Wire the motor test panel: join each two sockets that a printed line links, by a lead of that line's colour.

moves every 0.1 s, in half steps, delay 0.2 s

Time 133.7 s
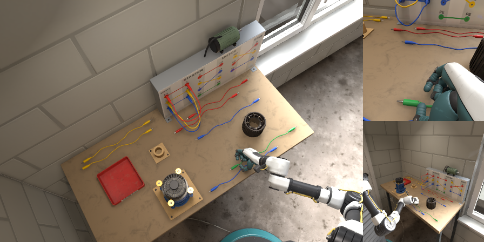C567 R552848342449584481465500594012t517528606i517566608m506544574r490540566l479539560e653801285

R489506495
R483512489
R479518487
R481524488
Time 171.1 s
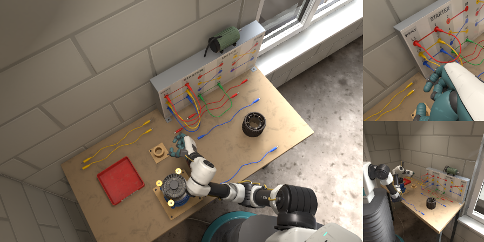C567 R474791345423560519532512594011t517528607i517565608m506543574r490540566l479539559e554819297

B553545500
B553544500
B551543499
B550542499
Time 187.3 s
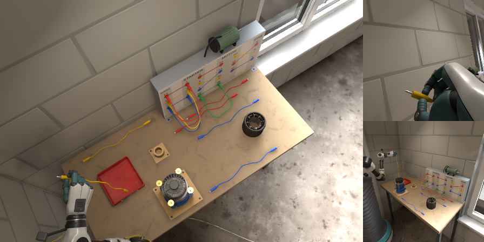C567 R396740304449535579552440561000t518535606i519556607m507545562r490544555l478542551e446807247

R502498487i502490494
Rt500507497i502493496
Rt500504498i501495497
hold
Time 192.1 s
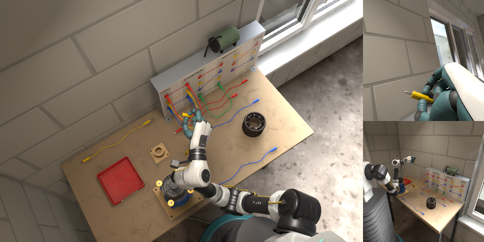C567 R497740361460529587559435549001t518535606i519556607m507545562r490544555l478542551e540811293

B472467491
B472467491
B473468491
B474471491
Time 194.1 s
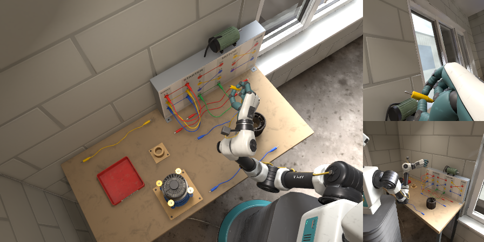C567 R539740385464529589562436546001t518535606i519556607m507545562r490544555l478542551e578811315

R495514515483480507500
R492520521475472510500
R489526526467466512500t500506497
R486528529463462515500t500507496i501494496
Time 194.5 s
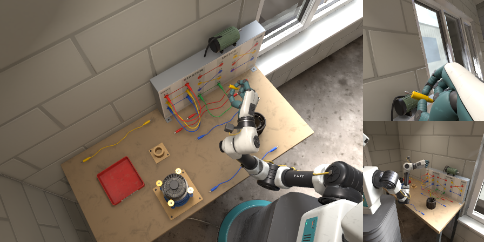C567 R538743388455535582559442557001t518535606i519556607m507545562r490544555l478542551e579811317

R480530526462460517500t500509496i501493496
R473532518464460518500t501510495i502491495
R462532503462460521500t501511495
R453530487463462524500t501511494i502489494
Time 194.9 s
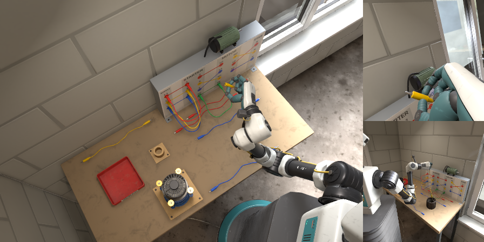C567 R533750393431546557545466582001t518535606i519556607m507545562r490544555l478542551e586809331

R444528474464462527500
R437530469465462529500
R437530466464464531500
R437530466462466530500
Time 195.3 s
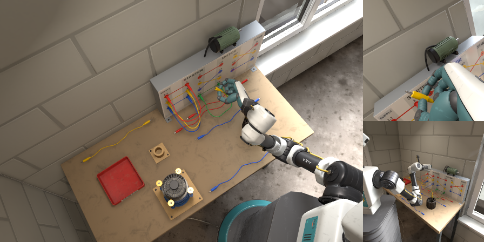C567 R522757390413542524524495597000t518535606i519556608m507545562r490544555l478542551e597807343

R442522464461468528500
R452514462459472524500
R463506457453476519500
R471498454448478514500
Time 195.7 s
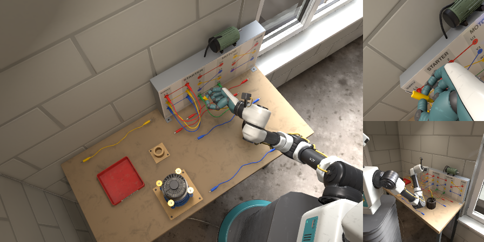C567 R510762382404526494500523597000t518535606i519556608m507545562r490544555l478542551e606806347

R478492451446480513500
R481490453445482511500
R484494456446482509500
R487498464451484504500
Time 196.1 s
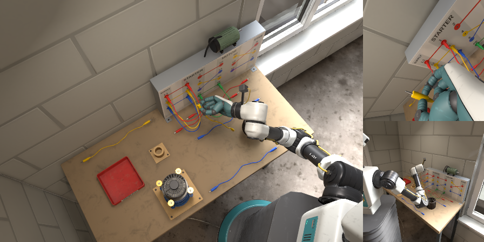C567 R505762372404510473483556581000t518535606i519556608m507545562r490544555l478542551e609803352

R494516486459488497500
R504532511470492489500
R515556541481498479500
R524572564489500472500
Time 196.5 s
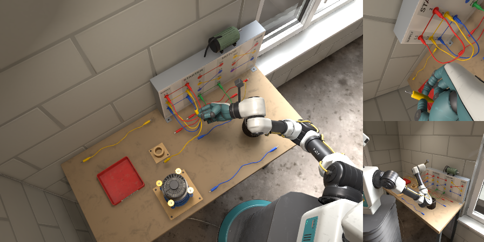C567 R503763367407498463476578557000t518535606i519556608m507545562r490544555l478542551e614797358

R528580577494502468500t500507496i501492495
R529582580495504466500t500504498i501495497
R530584578496506464500
R532582579496508467500t500506498
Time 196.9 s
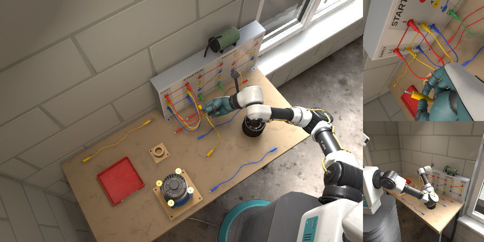C567 R508779381408513463492586551000t518535606i519556607m507545562r490544555l478542551e625786367

R540580576497514470500t500507497i501494496
R550578574497522474500t501508496i502492496
R560574573498530477500t501509496i502491495
R567572572499538479500t501505498i501494497
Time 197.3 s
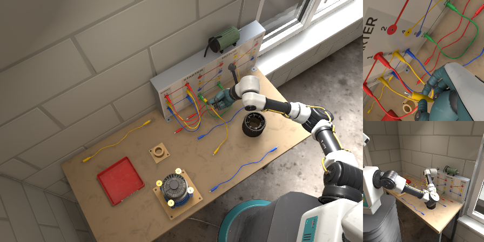C567 R515797397411532469515587547001t517535606i519556607m507545562r490544555l478542551e626784368

R570570571500542482500i500495497
R568568570499542484500
R564566568499540484500
R558564567499538484500
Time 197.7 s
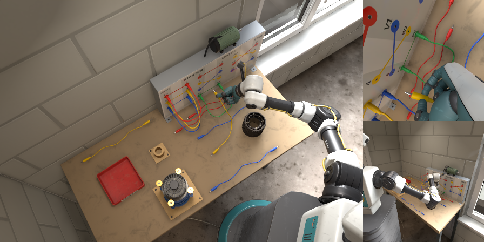C567 R529813414411544492538584539001t518535606i519556608m507545562r490544555l478542551e632783368

R539554564496530489500t500506497i501494497
R520544559495522493500t500508496i501493496
R499530551495512497500t501509495i502492495
R486520540494506499500t501510495i502491494
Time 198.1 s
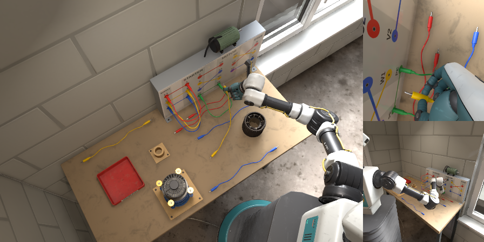C567 R539826429416552512553580526001t518535606i519556608m507545562r490544555l478542551e631786365

R484508528495500502500t501511495i502490494
R487502513i502489494
R496498504499500502500t501507497i502492496
Rt500504498i500495497
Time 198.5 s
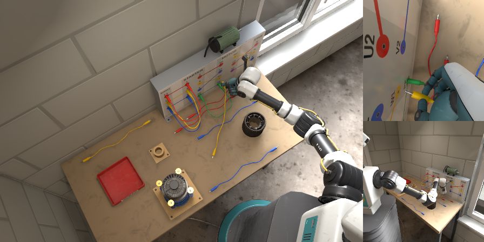C567 R537831437416553512554581521000t518535606i519556607m507545562r490544555l478542551e619790364

R501496498
Ri500495497
hold
hold
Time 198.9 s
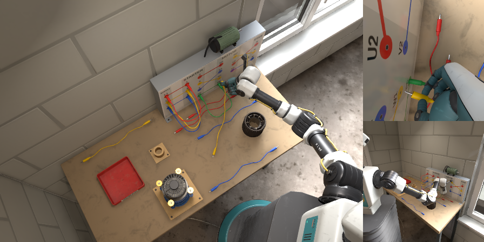C567 R537831438416553512554582521001t518535606i519556608m507545562r490544555l478542551e617790364

R495496497498504499500
R490496497498506499500
R489496499
R495496502
R496496504
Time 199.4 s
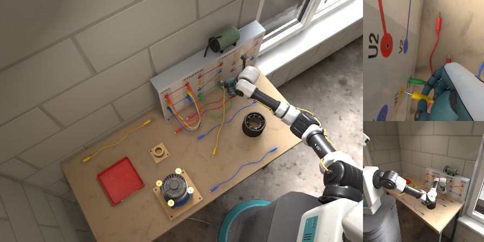C567 R536831438416553513555582519001t518535606i519556608m507545562r490544555l478542551e615791363

R497496505
R500494504
R503492504
R505490503
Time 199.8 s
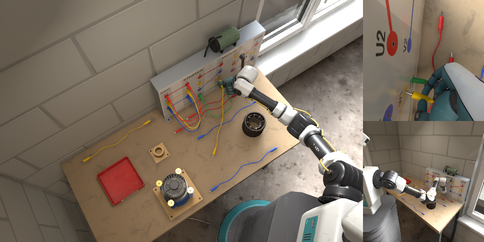C567 R534831439416553514555582519001t518535606i519556608m507545562r490544555l478542551e612791363

R508490502t501506497i501494496
R508490502t502507497i502493496
R508490502t502509496i502492495
R506490501t502510495i502491494
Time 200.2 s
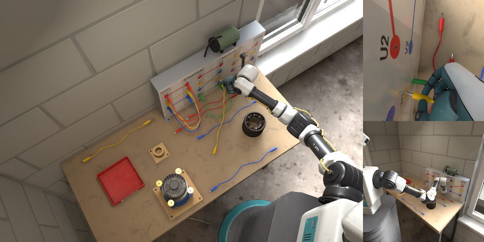C567 R535831440416553514555581519001t517535606i519556607m507545562r490544555l478542551e612790364

R506490501t502511495i501490494
Rt502512494i501489494
hold
Rt502510494i502490494
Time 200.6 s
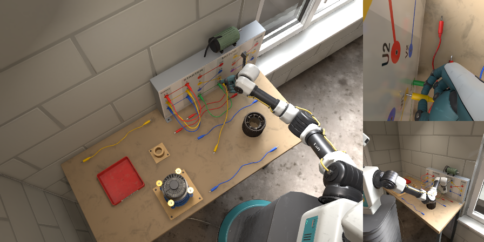C567 R536830440416553514555582519001t517535606i519556607m507545562r490544555l478542551e614789364

Rt502512494
Rt502510495i502491494
R502496501t503515492i503486491m500500501r500499501l501499501
R498496504502498501500t504520487i504482487
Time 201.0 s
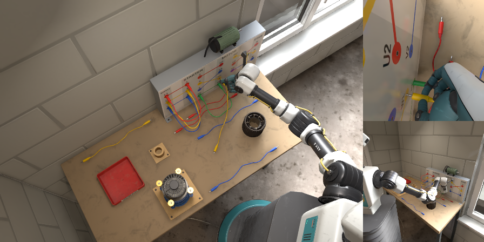C567 R536829440416553514555581519001t517535606i519556608m507545562r490544555l478542551e614789365

R496494507t505523485i505480485
R494494513502498501500t505525482i505478482
R493494514t505527480i506476480r499501499
R492494516i506476479m500500499
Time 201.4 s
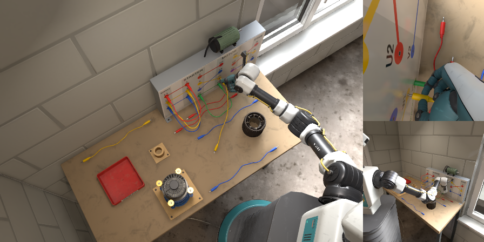C567 R536829441416553513554582520000t517535606i519556608m507545563r490543557l479541551e613789365

R490494515l500501499
R491494513
R494494513
hold
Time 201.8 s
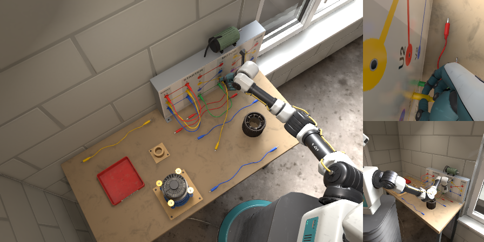C567 R535829443416553512554582520000t516536606i518557608m507545563r490543556l478542551e608788365

R496496509
R498498504
R500498500
hold
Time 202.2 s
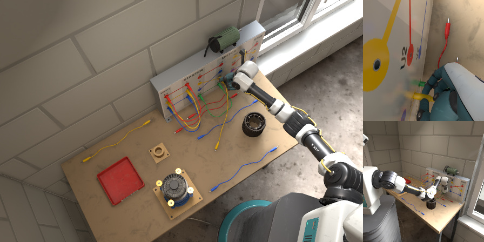C567 R535829443416553513554582520000t515537605i518557608m507545562r490543556l478542551e607788365

hold
R500498500t505520486i505480485
Rt501507496i501492496
R501498498t500499500i500501500
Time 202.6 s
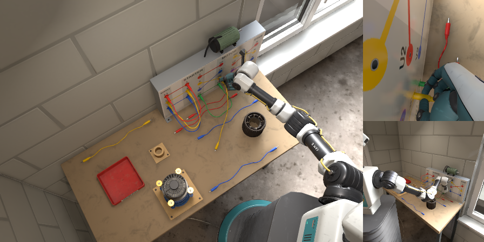C567 R535829443416552513554582521000t515537605i518557608m507545562r490543556l478542551e609788365

R502498496t500497500i500503500
Rt500495501i499506500
Rt501491502i499509500m500499505r500498504l500498503
Rt502491502i499506500m500498507r500499503l500499503
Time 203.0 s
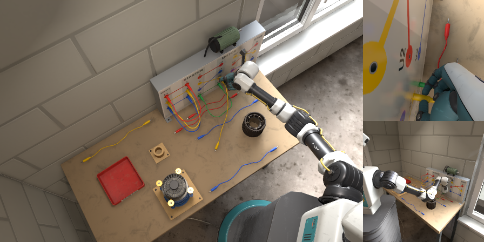C567 R535829443416553513554581521003t515534606i518559608m507545562r490543556l478542551e609788365

Rt502497500m500499508r500498507l501498506
Rt501502499m500500506r500499504l501499503
Rm500500504r500500504
Rm500500503r500500502l500500502
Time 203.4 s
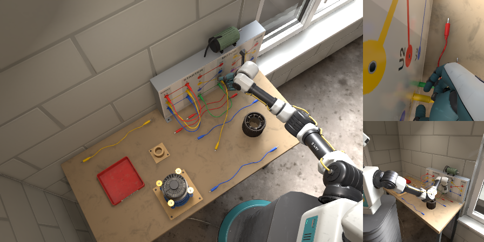C567 R535829443416553513554582520014t517526607i517566608m507543570r490541561l478540556e609789365

R502494496r500500502
Rr500500502
Rm499501501l501500502
Rr500499501
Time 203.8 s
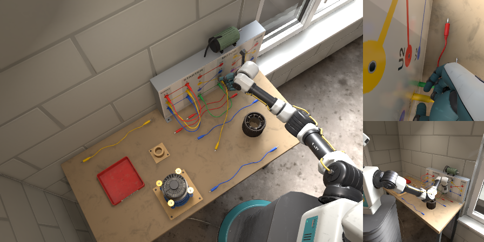C567 R535829443416553513554582520011t517529606i517566608m507543574r490541564l478540558e610788365

Rr500499501
Rm500500501
R504496496
R510492494
R520488488
R530482479
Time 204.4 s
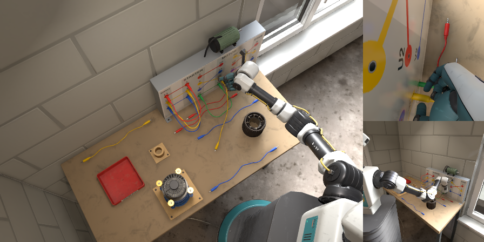C567 R535829443416553513554582520011t517529606i517566608m506544574r490540566l479540560e610788365

R540476473501500498500
R545470464500500496500
R538464452499496488500
R525460441501492480500
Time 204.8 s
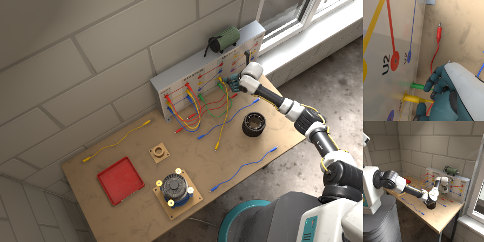C567 R541827440416553513555581520011t517529606i517566608m506544575r490540566l479540560e621787366

R508462435505486476500
R492470431511478474500
R476480432517468479500
R464490433522458487500
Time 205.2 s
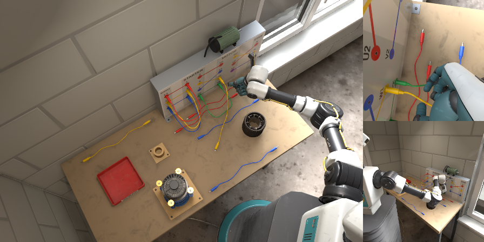C567 R547820429423562510563574525011t517529606i517566608m506544575r490540566l479540560e633779369

R462498438524452492500
R462502438525450495500
R463504441526450497500
R466506443530452499500
